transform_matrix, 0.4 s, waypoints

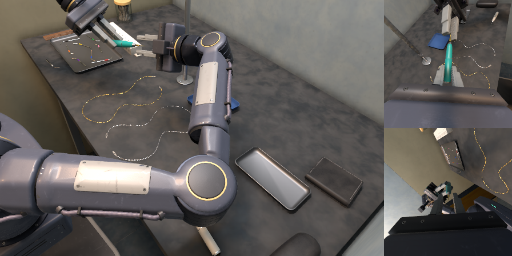R 495 -42 203, -17 95 -25, -39 -30 -87, 24. L 474 56 182, 34 -69 -64, -94 -23 -25, 17. Camera 104 -582 561, 53 47 -71, 70 -71 5
right matrix: 0.906 -0.386 -0.172 0.495 0.053 -0.299 0.953 -0.042 -0.419 -0.873 -0.250 0.203; gripper: 0.024
left matrix: -0.020 -0.940 0.340 0.474 -0.685 -0.234 -0.690 0.056 0.729 -0.247 -0.639 0.182; gripper: 0.017

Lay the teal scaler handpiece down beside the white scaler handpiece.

right matrix: 0.658 -0.734 -0.172 0.494 -0.077 -0.292 0.953 -0.040 -0.750 -0.614 -0.248 0.202
left matrix: -0.021 -0.940 0.341 0.474 -0.684 -0.235 -0.691 0.056 0.729 -0.247 -0.638 0.182; gripper: 0.000
